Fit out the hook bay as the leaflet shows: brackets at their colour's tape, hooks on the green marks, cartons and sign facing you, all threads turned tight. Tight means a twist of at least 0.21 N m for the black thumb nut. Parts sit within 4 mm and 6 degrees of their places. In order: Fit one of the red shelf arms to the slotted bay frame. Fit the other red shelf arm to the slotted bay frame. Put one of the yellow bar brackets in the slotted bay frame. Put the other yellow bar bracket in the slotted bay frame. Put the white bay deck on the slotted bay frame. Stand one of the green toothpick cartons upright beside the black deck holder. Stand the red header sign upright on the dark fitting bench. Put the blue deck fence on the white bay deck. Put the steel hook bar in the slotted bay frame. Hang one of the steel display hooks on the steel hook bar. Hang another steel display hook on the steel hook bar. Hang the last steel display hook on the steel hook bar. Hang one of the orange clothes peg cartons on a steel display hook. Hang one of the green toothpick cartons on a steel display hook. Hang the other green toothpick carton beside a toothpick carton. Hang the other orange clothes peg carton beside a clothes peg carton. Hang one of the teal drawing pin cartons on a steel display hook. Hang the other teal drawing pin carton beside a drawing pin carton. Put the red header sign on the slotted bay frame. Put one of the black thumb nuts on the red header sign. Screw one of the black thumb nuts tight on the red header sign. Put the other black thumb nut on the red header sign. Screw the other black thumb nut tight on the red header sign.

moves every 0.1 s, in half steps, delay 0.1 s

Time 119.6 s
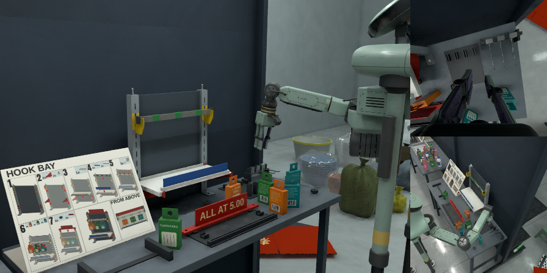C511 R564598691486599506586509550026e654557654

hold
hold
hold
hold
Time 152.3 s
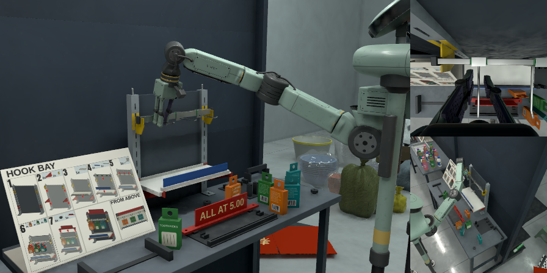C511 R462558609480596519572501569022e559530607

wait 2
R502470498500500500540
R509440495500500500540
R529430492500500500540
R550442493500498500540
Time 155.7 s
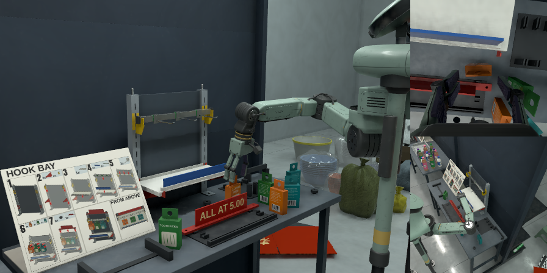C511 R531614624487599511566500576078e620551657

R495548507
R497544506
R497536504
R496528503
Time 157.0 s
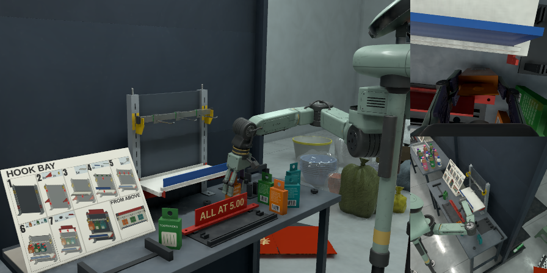C511 R529627625487599511565500576066e618558658

hold
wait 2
R498472498
R491442493
R476422483
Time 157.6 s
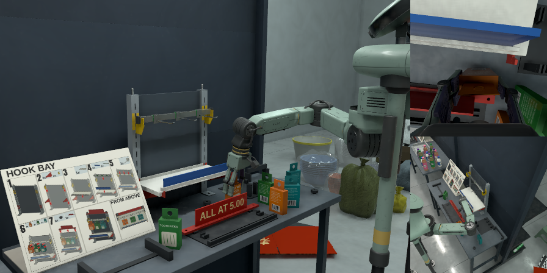C511 R529627625487599511565500576065e618557658

R458416473500502500500
R447418465500504500500
R444422459500504500500
R442426455500504500500
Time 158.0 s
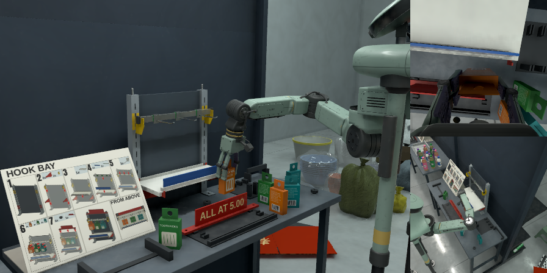C511 R521608620487599511566500575065e609548655

R439432452500506500500
R439434450500506500500
R439434448
R437434448500504502500
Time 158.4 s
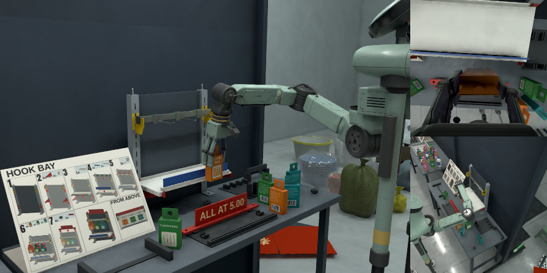C511 R508593610488599511569500572065e594540647

R437436450500506502500
R435434448500506502500
R435436452
R434438458502504502500
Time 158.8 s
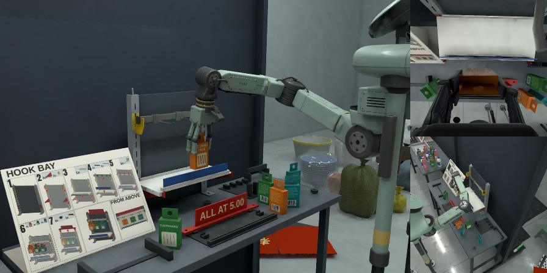C511 R496580600489599511571500570065e579534634

R433444467
R446462485
R462478501
R481490507500500502500
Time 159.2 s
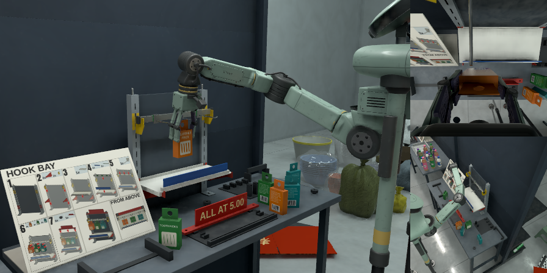C511 R481567591489599512573499568065e567530620

hold
hold
R500500500
hold
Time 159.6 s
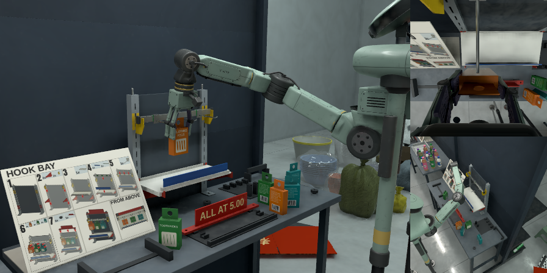C511 R478566592488599512573500568065e566530618

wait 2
R487500512
R473502524
R468506532
R470508532500500500500
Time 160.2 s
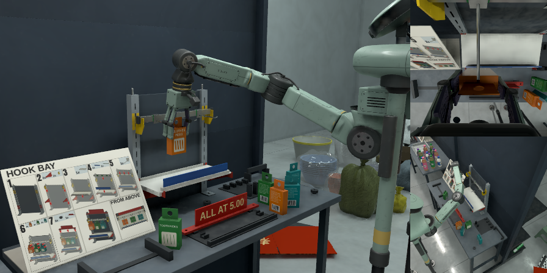C511 R477566594488599512573500568065e564530616

R468506534
R466506535
R466504535
R470504530
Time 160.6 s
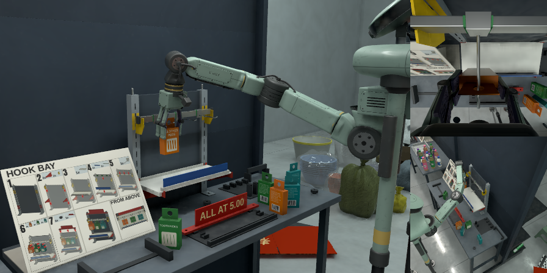C511 R469567602489599512573500568065e560533612

R477506523
R482506518
R489504511
hold
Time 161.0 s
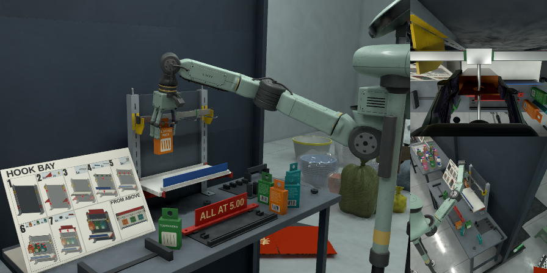C511 R464568607489599512573500568065e556535606

hold
hold
R500500500500500500513
R500500500
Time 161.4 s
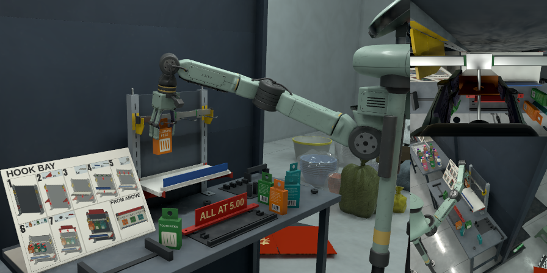C511 R463569608489599512573500568065e556535606

hold
hold
hold
hold
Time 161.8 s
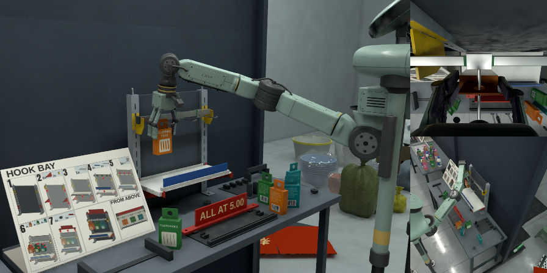C511 R463569608489599512573500568078e556535606

R517498480
R539498459
R559496442500502500500
R565498429498506498500
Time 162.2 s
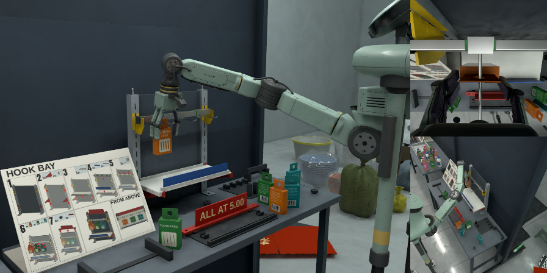C511 R465569605489599512573500568078e559534611

R554510420496516499500
R541526414492526499500
R527540414490536497500
R514550411488542498500
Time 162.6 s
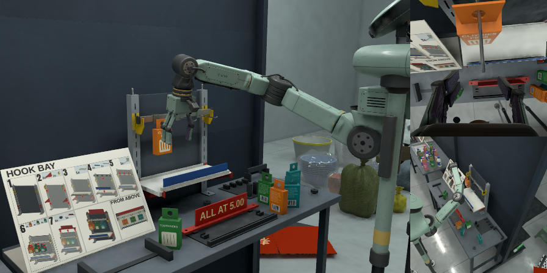C511 R477570590489599512578501562078e564532617

R503558413490546497500
R495560418490548497500
R489566419490550497500
R484566423490550497500
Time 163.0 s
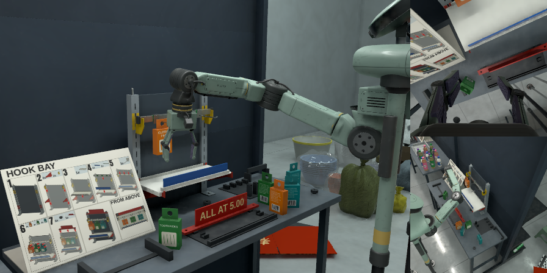C511 R480583569494600507595503530078e559536612

R480568424492548497500
R480568424492544497500
R484564425494538497500
R487560431496530499500
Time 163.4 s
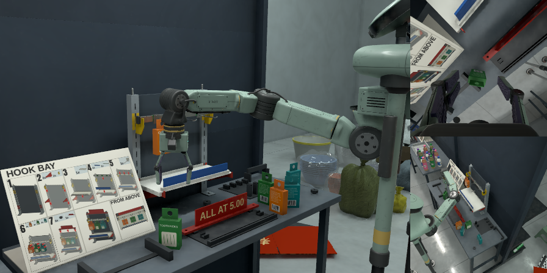C511 R476595555498600503600502498078e551544602

R493546446496518499500
R496532466498508500500
R498516486
hold
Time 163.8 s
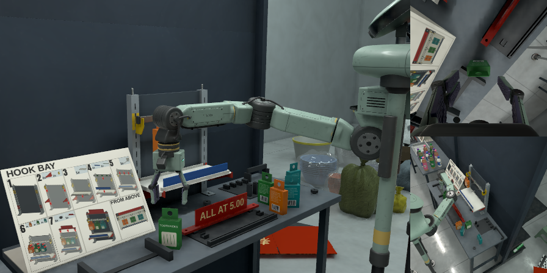C511 R474607541501600500598499479078e547550594

hold
hold
hold
R500520500
R500542500
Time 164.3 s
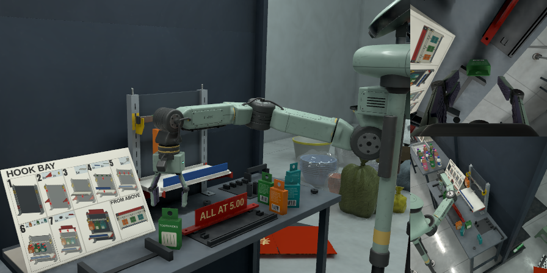C511 R474608540500600500598500479078e547550594

R500554500
R500552502
R500550500
R500546500
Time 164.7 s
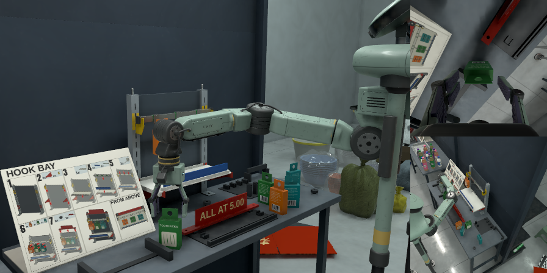C511 R474618540500600500598500479078e546555595

R500538500
R500528500
R500516500
hold
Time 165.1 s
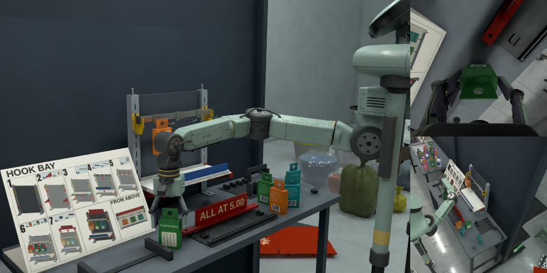C511 R474627540500600500598500479078e546559595

R500500500
hold
R500500500500498500483
hold
R500500500500500500500
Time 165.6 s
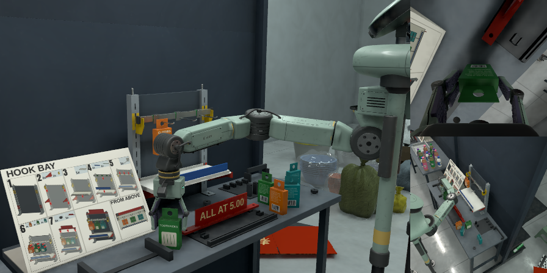C511 R474627540500600500598500480076e546559595

hold
hold
hold
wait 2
R501472504
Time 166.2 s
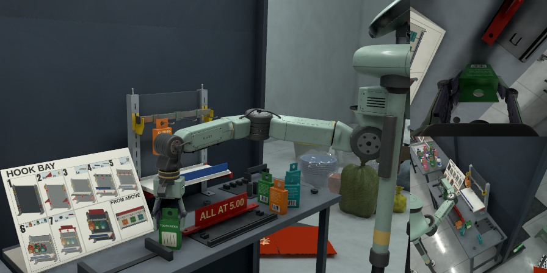C511 R474627540500600500598500480065e546559595

R503444510500498500500
R509422525500490500500
R516418542500482500500
R522420556500474500500
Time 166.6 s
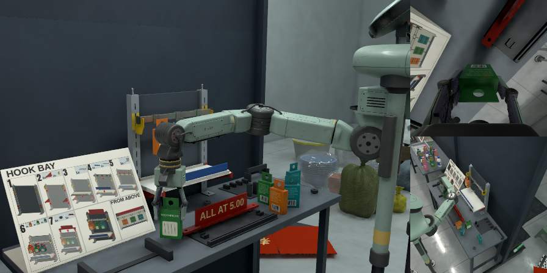C511 R475617543500600500598500483065e547554597

R525426563500470498500
R530432571500468498500
R530440575500466498500
R533444578502462498500
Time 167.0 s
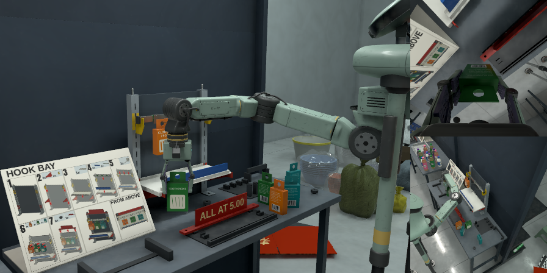C511 R479602554499600499600501501065e554546609

R533448580502462498500
R531450583500462500500
R531450585500462498500
R529450583500462498500
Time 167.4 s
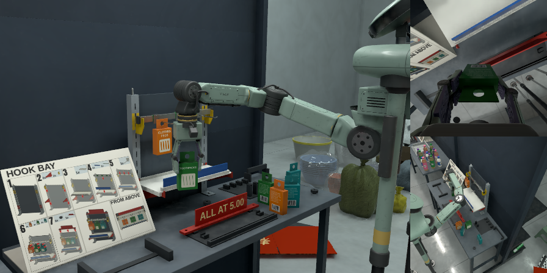C511 R487589574499600500595501532065e563541622

R527450581502464500500
R525448585502466500500
R525448583500470498500
R521448580500474498500
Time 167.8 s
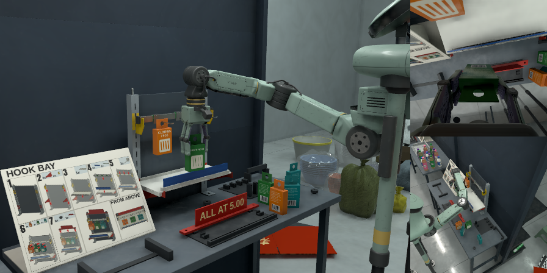C511 R493578592499600500582501557065e573537630

R518450576502478500500
R512464559502488500500
R506474542
R501488520
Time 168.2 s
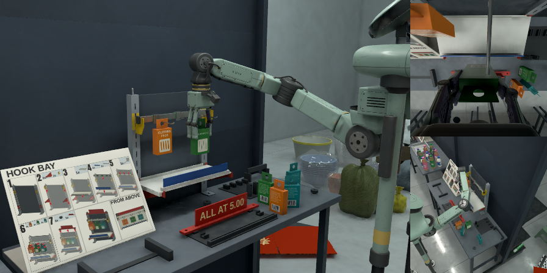C511 R497568608500600500573501569065e579534634

hold
hold
hold
hold
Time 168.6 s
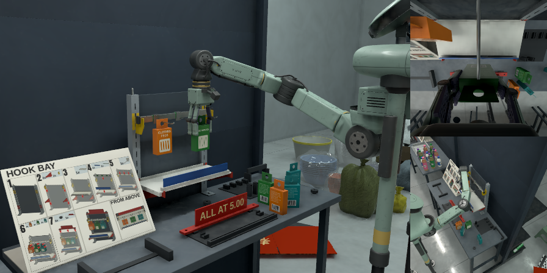C511 R497566610500600500573500569065e579533634

hold
R487502512498500500500
R475504525
R470508532498500500500
R470510532
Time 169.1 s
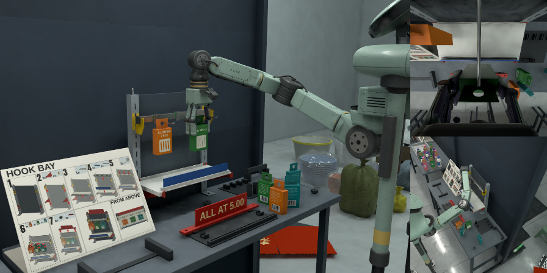C511 R494567613500600499573501569065e578534633

R468506534
R465504537
R466502535
R472504530
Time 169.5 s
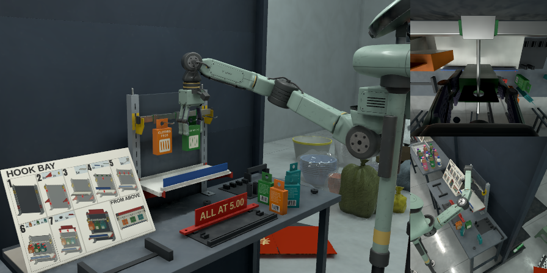C511 R488568619500600498573501569065e572536629

R475506525
R480506519
R489504510
hold
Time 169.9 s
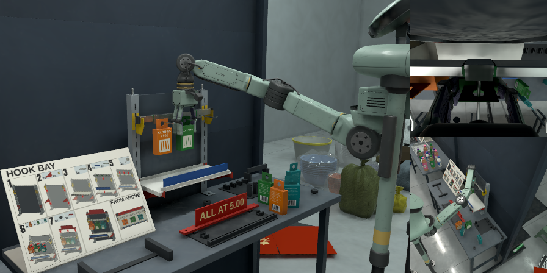C511 R482569625500600498573501569065e568537625

hold
R500502502500500500513
hold
R500500500
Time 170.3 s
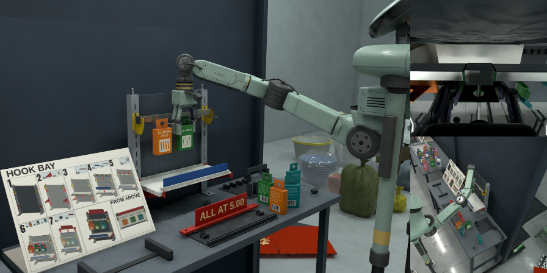C511 R482569626500600499573501569066e567537624

hold
hold
hold
R521500477
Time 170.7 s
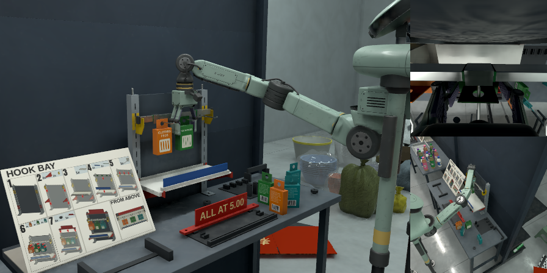C511 R482569626500600499573501569078e567537625

R544498454
R564496437500502500500
R575496429498508498500
R585508442498524498500
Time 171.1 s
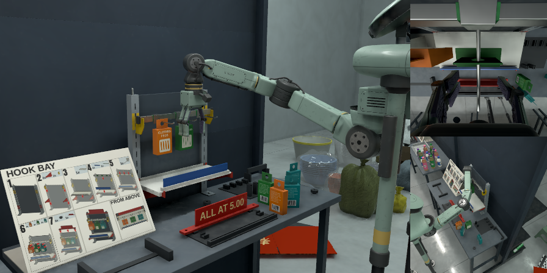C511 R492569616499600499573501568078e575536632

R598520461498540498500
R601530487498550498500
R602540509497556496500
R598548525497562496500
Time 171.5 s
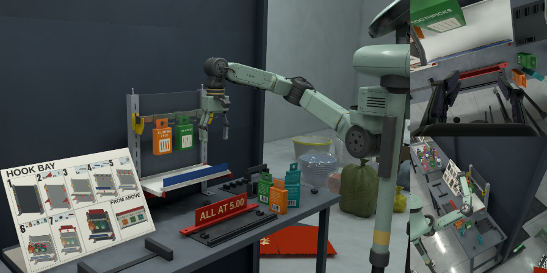C511 R512574609499600500590501543078e590535643

R594550536498564498500
R590550542500566498500
R585550549500566498500
R582554552500566498500
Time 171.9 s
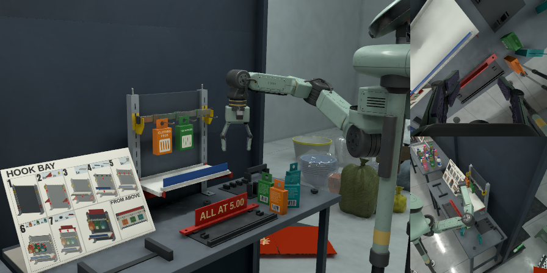C511 R532584617499600500600501497078e612536652

R580556552498564498500
R580558554498562498500
R576556554500558498500
R574556553502552498500
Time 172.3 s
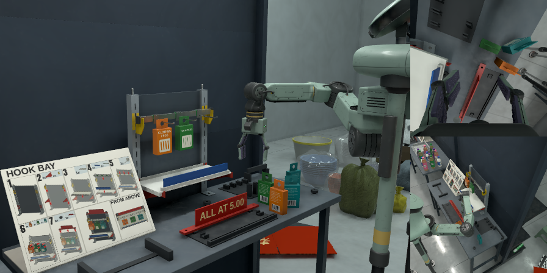C511 R549597629500600499587500451078e633539655

R571554549500546498500
R556544539500532500500
R538530525500520500500
R518514512
